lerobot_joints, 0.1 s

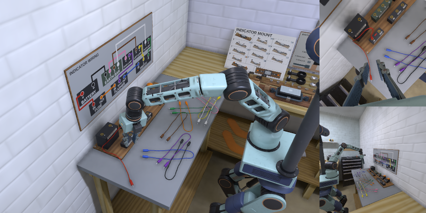R joints -55 42 -36 73 13 64 59, 577 292 171, 21 -11 -97, -59 -81 -3, 28. Torso joints 340. Base. Camera 147 967 1009, 31 -71 -63, -92 -40 0
{"j1.pos": -54.8, "j2.pos": 41.6, "j3.pos": -36.2, "j4.pos": 72.9, "j5.pos": 13.1, "j6.pos": 63.8, "j7.pos": 58.9, "grip.pos": 20, "t1.pos": 339.9, "forward.pos": 0.0, "left.pos": 0.0, "turn_left.pos": 0.0}

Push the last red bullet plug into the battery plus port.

{"j1.pos": -48.7, "j2.pos": 44.5, "j3.pos": -31.0, "j4.pos": 67.7, "j5.pos": 19.7, "j6.pos": 69.2, "j7.pos": 56.4, "grip.pos": 20, "t1.pos": 339.9, "forward.pos": 0.0, "left.pos": 0.2, "turn_left.pos": 0.0}
